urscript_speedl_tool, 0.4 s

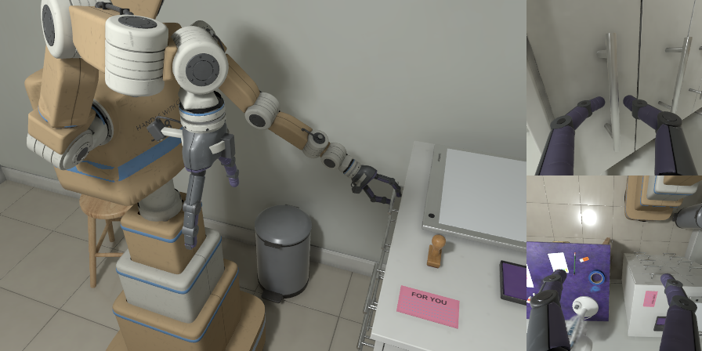R -87 444 518, 0 100 0, 37 0 93, 126, tips 0 -74 146, 0 74 147. L 395 931 1114, 81 49 -32, -46 87 18, 24, tips 0 21 146, 0 -21 146. Camera 1691, -2 60 80, 100 3 0

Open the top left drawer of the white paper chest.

speedl(in_tool([0.000, 0.000, 0.000, 0.00, 0.00, 0.00]), a=5) # right
rq_move(0) # right
set_thumb([0.000, 0.000, 0.000]) # right
set_index([0.000, 0.000, 0.000]) # right
speedl(in_tool([0.000, 0.000, 0.003, 0.00, 0.00, 0.00]), a=5) # left
rq_move(255) # left
set_thumb([0.000, -0.035, -0.012]) # left
set_index([0.000, 0.048, -0.019]) # left
